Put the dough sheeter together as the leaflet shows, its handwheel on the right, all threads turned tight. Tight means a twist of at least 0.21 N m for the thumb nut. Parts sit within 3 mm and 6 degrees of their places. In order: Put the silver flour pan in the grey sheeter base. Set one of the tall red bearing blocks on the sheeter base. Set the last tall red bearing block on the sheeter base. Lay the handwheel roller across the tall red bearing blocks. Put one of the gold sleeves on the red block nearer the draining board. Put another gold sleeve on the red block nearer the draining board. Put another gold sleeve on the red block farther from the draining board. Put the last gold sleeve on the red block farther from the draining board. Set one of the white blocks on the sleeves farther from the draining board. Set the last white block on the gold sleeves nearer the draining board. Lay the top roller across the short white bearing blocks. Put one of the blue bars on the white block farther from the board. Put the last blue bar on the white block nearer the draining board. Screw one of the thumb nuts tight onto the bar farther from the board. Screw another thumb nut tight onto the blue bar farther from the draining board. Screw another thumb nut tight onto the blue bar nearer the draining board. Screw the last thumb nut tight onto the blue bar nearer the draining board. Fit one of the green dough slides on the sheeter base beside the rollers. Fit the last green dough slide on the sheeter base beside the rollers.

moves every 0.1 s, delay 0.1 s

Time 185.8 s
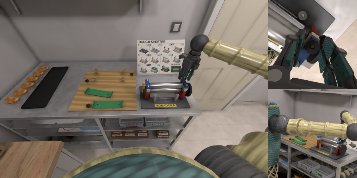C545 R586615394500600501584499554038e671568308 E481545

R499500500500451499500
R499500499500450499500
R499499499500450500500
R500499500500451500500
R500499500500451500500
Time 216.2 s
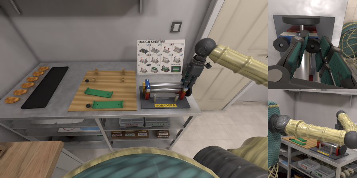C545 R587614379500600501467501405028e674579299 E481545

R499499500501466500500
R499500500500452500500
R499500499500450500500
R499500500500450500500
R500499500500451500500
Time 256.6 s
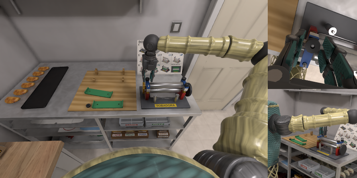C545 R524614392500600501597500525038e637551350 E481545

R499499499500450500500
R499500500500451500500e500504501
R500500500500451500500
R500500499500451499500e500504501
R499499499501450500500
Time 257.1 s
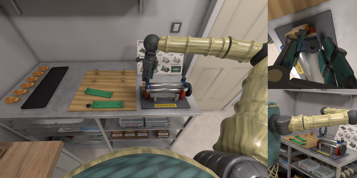C545 R524614392500600501536499593038e637553351 E481545

R499500500500450500500
R500500500500451499500e500503501
R499500499500451500500
R499500499500450500500e502505500
R500499500500450500500
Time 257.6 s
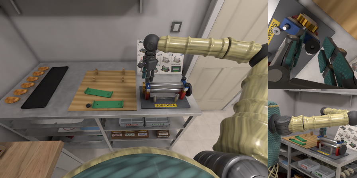C545 R524614392500600501445499583038e637555351 E481545

R500500500500451500500
R499499500501451500500e501504500
R499499499501450500500
R500500499500450500500
R500500500500451499500e500503501
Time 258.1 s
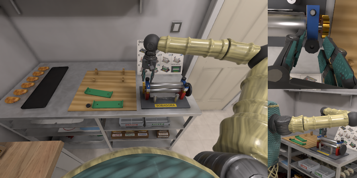C545 R524614392500600501400500504038e637556351 E481545

R499499500500451499500
R499500500500450500500
R499500500500450500500e501504500
R500500499500451500500
R500500499500460500500
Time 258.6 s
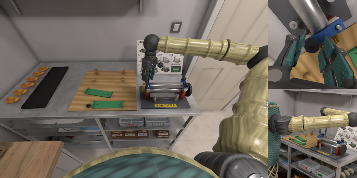C545 R524614392500600501438501421038e637557351 E481545

R499499500500480500500
R499499500500495500500
hold
hold
R500499499500521500482e500501500
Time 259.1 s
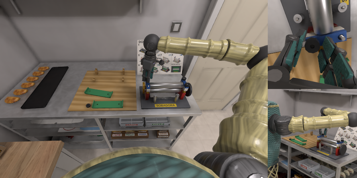C545 R524614392500600501454501411038e637557351 E481545

R500499499500542500500
R499500499500549500500e500499500
R499500499500550500500
R499500499500550500500e500499500
R499500499500549500492
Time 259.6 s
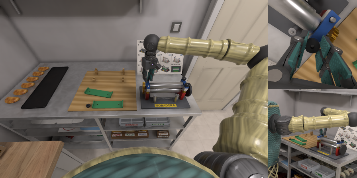C545 R524614392500600501402500480026e637556351 E481545

R499500499500550500500
R499500499500550500500e500498500
R499500499500549500500
R499500499500549501500e499500500
R499500499500550501500
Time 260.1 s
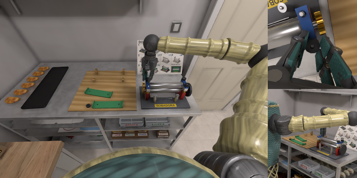C545 R524614392500600501426499567026e637555351 E481545

R499500499500550501500
R499500499500550501500e501500499
R499500499500550500500
R499500499500549500500
R499500499500549500500e500499500
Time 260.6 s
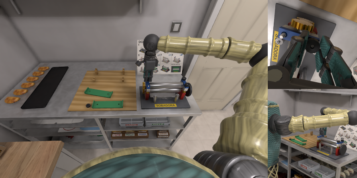C545 R524614392500600501512499599026e637553351 E481545

R499500499500550500500
R499500499500550501500
R499500499500549501500e500498499
R499500499500549500500
R499500499500550500500e500499500
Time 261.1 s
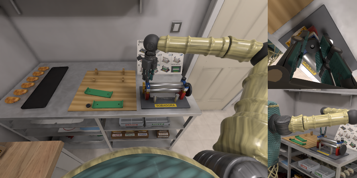C545 R524614392500600501588499548026e637551350 E481545

R499500499500550500500
R499500499500550501500e500498499
R499500499500550501500
R499500499500549501500e501500499
R499500499500549501500
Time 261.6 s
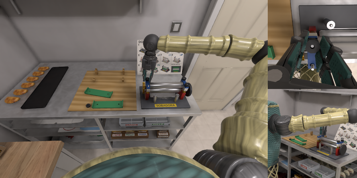C545 R524614392500600501590500457026e637550350 E481545

R499500499500550501500
R499500499500550501500e500498499
R499500499500550501500
R499500499500550501500e501499499
R499500499500537500512
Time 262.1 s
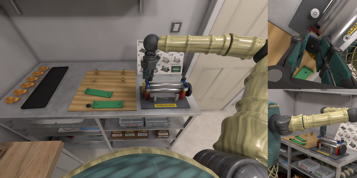C545 R524615392500600501517501401026e636548350 E481545

R499500499500499500500
R499499499501465500500e501505500
R500499500501452500500
R500500500500450500500
R500500500500451500500e501504500
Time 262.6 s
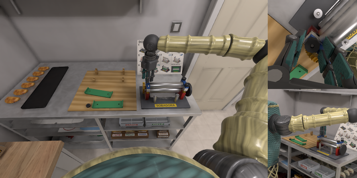C545 R524614392500600501563501423038e636549350 E481545

R499500500500451500500
R500500500500450500500e500505501
R500499500500450499500
R499500499500451499500e501505501
R499500499500451500500
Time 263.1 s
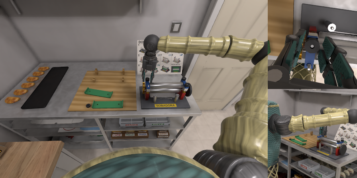C545 R524615392500600501600500506038e637551350 E481545

R500500500500450500500
R500499500500450500500e499503501
R499499499500450500500
R499500500500451500500e500504501
R499500500501451500500
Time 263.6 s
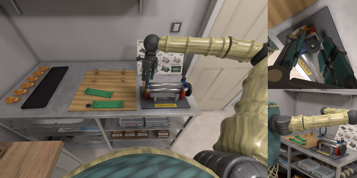C545 R524614392500600501553500585038e637553351 E481545

R499500499501451500500e499504501
R499499499500450499500
R500500500500450499500
R500500500500451500500e501504500
R500499499500451500500
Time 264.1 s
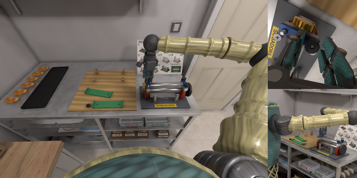C545 R524614392500600501462499593038e637554351 E481545

R500499499500450500500e499504501
R499500499500450500500
R499501500500451500500
R499499500500451500500e500504501
R499499499500451500500
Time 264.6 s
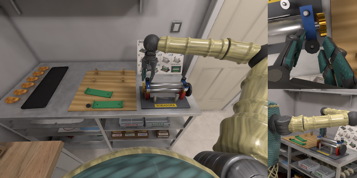C545 R524614392500600501403500523038e637556351 E481545

R500500500501450500500
R500500500501450500500e500503500
R499500499500451500500
R499500500500451499500e500503501
R500499500500450500500
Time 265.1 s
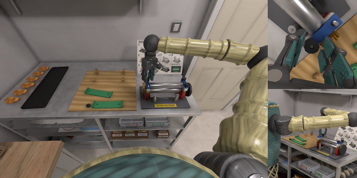C545 R524614392500600501424501435038e637557351 E481545

R500499499500460500500
R500499499500480500500
R499500500
hold
hold
